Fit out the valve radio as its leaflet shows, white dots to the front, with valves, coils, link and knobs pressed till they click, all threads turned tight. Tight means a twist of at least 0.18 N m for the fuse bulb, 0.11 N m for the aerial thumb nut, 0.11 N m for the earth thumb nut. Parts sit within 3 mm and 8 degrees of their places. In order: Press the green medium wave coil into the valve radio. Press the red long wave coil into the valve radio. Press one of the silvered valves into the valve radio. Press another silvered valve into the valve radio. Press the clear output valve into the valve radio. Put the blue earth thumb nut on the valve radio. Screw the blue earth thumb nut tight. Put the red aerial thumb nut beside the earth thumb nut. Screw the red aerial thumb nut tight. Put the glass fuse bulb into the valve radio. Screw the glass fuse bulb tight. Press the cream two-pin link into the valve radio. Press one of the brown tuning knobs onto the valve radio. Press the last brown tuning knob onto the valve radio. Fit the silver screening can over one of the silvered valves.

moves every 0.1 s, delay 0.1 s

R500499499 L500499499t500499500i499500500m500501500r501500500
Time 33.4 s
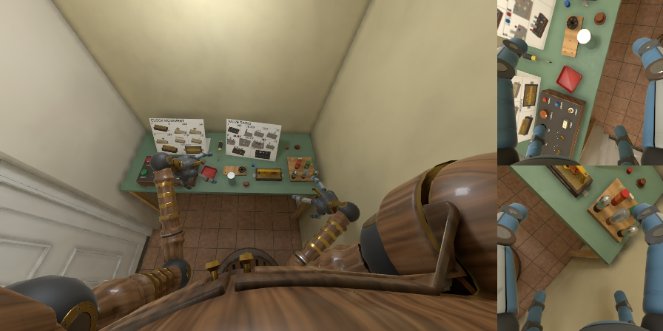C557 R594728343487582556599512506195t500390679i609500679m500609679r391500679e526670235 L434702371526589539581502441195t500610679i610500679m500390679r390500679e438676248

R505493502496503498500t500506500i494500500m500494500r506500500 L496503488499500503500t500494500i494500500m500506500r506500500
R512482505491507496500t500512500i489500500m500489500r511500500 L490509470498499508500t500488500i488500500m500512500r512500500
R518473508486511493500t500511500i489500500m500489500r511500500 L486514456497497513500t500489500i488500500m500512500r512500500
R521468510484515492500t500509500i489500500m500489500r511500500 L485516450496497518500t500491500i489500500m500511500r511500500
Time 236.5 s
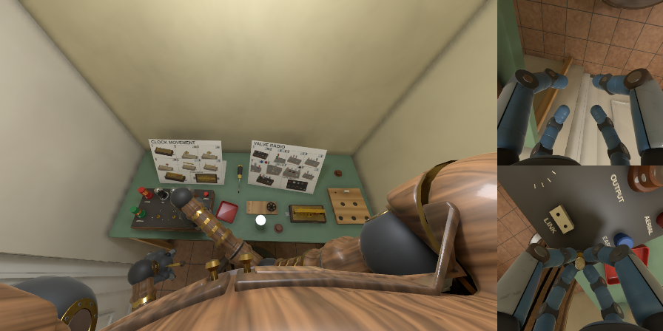C557 R439721310500600499597500526023t500479679i520500678m500521679r479500678e521670249 L398741260482598512578522442059t500540679i539500679m500461679r461500679e459649162

R501499500500486500500r501500500
R501499500500465500500
R502499500500453501500m500499500e506503508
R501500499500449501500
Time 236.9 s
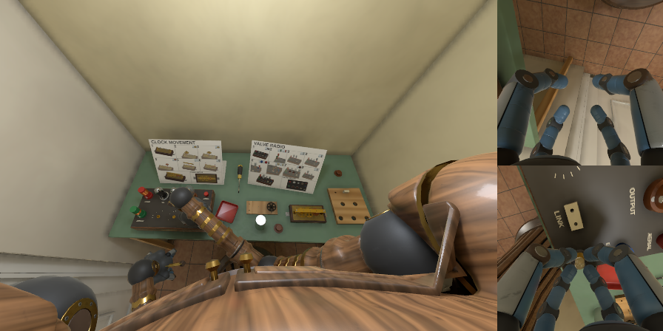C557 R440721310501600500582500558022t500479679i521500679m500521679r479500679e522670251 L398741260482598512578522442059t500540679i539500679m500461679r461500679e459649162

R501500499500449500500
R501500500500451500500
R501499500500451501500
R501499500500451500500
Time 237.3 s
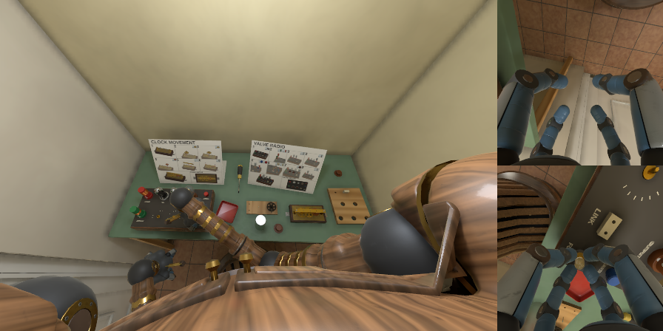C557 R439721310500600500519500598021t500479679i521500679m500520678r479500679e525672254 L398741260482598512578522442059t500540679i539500679m500461679r461500679e459649162

R501500499499452500500e501501504
R501500499499452500500
R501499500500452500500
R501499500500452501500
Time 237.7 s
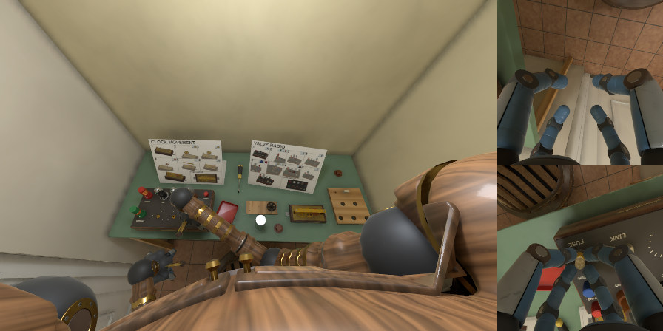C557 R440721310500600500447500585021t500479679i521500679m500520678r479500679e526672257 L398741260482598512578522442059t500540679i539500679m500461679r461500679e459649162

R501500500500452501500
R501500500500451500500
R501499499500451500500e499499502
R501499499500452500500
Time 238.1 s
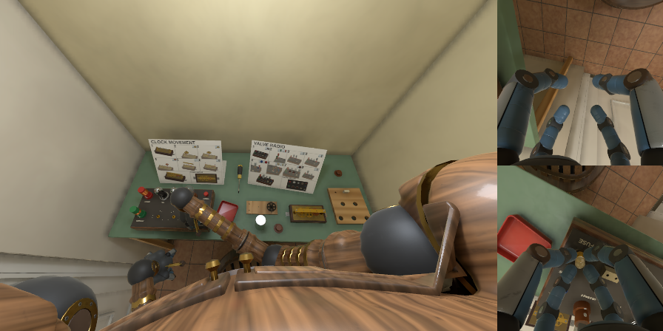C557 R439721310500600500403500526021t500479679i521500679m500520678r479500679e528673260 L398741260482598512578522442059t500540679i539500679m500461679r461500679e459649162

R500499499500452500500
R501500500500452500500
R501499500500452501500
R501499500500451501500
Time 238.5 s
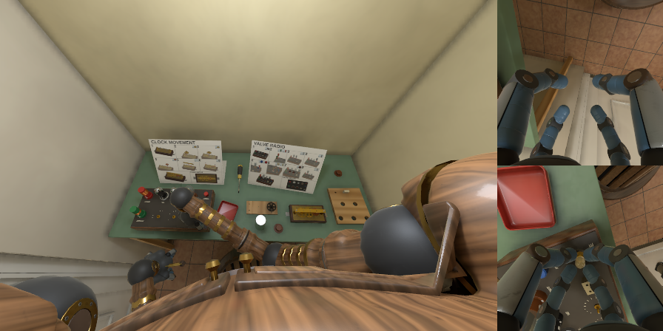C557 R439721310500600500411500454021t500479679i521500679m500520678r479500679e528673261 L398741260482598512578522442059t500540679i539500679m500461679r461500679e459649162

R501499499500451500500
R501500499500452500500e500500500
R501500499500452500500
R501499499500452500500
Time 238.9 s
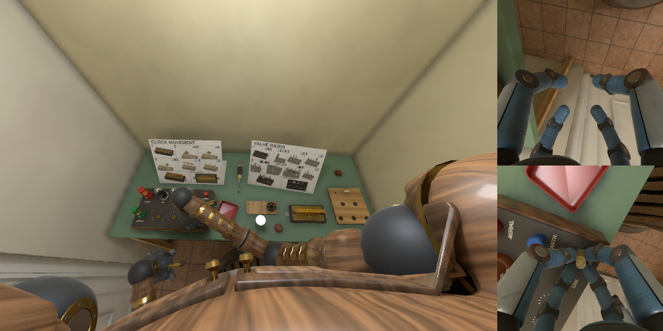C557 R439721310500600499466499406021t500479679i521500679m500520678r479500679e529673263 L398741260482598512578522442059t500540679i539500679m500461679r461500679e459649162

R502499500500463501500
R501500500500482501500
hold
R501499499
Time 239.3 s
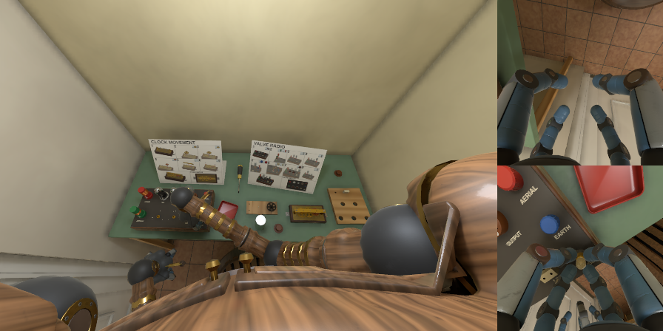C557 R439721310500600499510499400021t500479679i521500679m500520678r479500679e530673264 L398741260482598512578522442059t500540679i539500679m500461679r461500679e459649162

hold
Rt500505500i495500500m500496500r505500500
hold
Rt500505500i494500500m500496500r505500500
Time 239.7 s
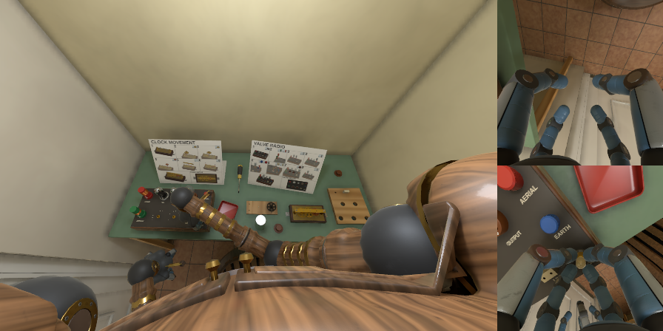C557 R439721310500600499509499400018t500482679i519500679m500519679r481500679e530673264 L398741260482598512578522442059t500540679i539500679m500461679r461500679e459649162

Rt500505500i494500500m500495500r506500500
Rt500501500i499500499m501500500r505500500
Rt500505497i492500495m500493496r507500496
Rt500514491i477500486m500479487r520500487
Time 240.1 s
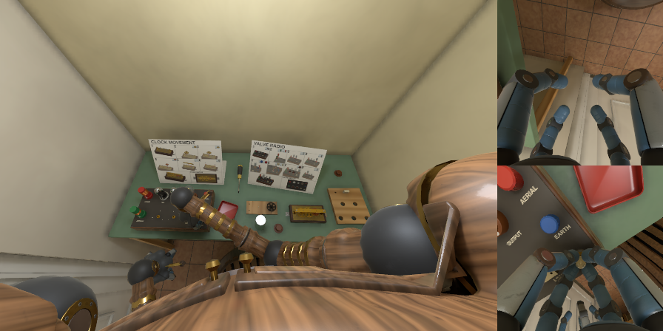C557 R439721310500600499509499400013t500484680i517500680m500517680r485500680e530673264 L398741260482598512578522442059t500540679i539500679m500461679r461500679e459649162

Rt500519488i471500481m500473482r526500481
R501499499500507500500i472500482m500474483
R501498499501520500500r525501483
R501498499501533500500i471500481m500474483r526501482
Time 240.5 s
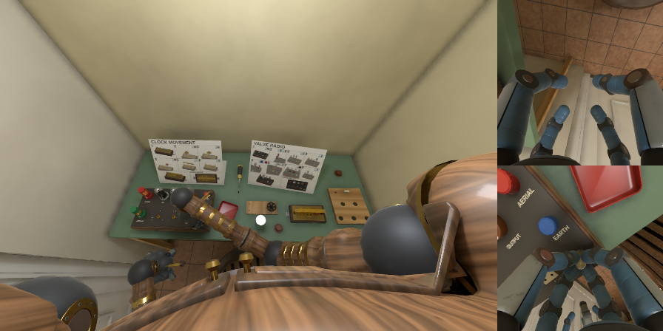C557 R440721310500600500500500400010t500486678i515500679m500515678r486499678e530673264 L398741260482598512578522442059t500540679i539500679m500461679r461500679e459649162

R501498499500541500500t500520487i468500478m500470480r529501479
R501498499500545500500t500524484i464501474m500466476r533501475e497500495
R501498499500548500500i464501473m500466475r534501474
R501498499500549500500
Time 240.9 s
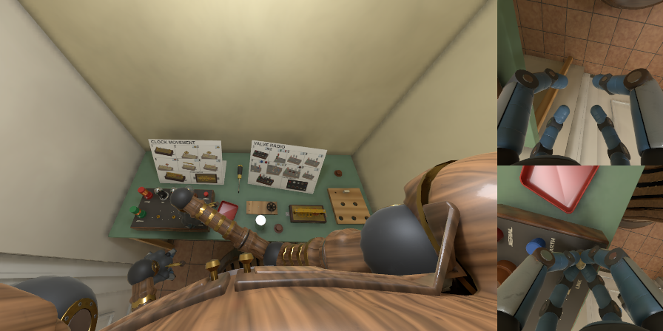C557 R440721310500600500441500419009t500486678i515500679m500515678r486499678e529673262 L398741260482598512578522442059t500540679i539500679m500461679r461500679e459649161

R501498499500549500500
R501498499500549500500
R500498499500548500500e496499494
R500498499500548500500
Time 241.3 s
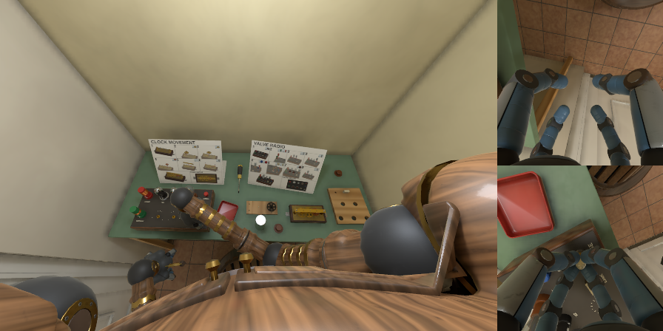C557 R440721310500600500402500482009t500486678i515500679m500515678r486499678e529673261 L398740260482598512578522442059t500540679i539500679m500461679r461500679e459649161

R500498499500549500500
R500498499501549500500
R500498499501549500500
R500498499500549501500e496499493
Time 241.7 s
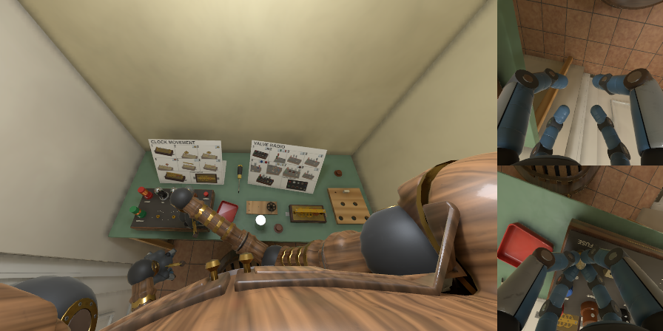C557 R440721310501600500416501554009t500486678i515500679m500515678r486499678e528672259 L398740260482598512578522442059t500540679i539500679m500461679r461500679e459649162

R500498500500549501500
R500498500500548500500
R500498500500548500500m502467475
R500498500501546500500
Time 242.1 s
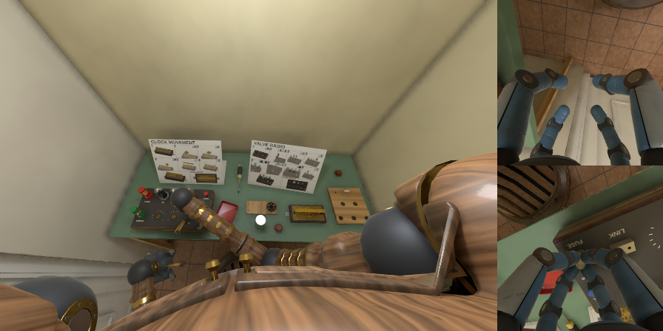C557 R440721310500600499474501597009t500486678i515500679m500515678r486499678e526672257 L398740260482598512578522442059t500540679i539500679m500461679r461500679e459649162

R500498500501541500500e501500503
R500498500500535500500
R500498501500529501500i464504473m497467476r533497475
R500498501500524501500
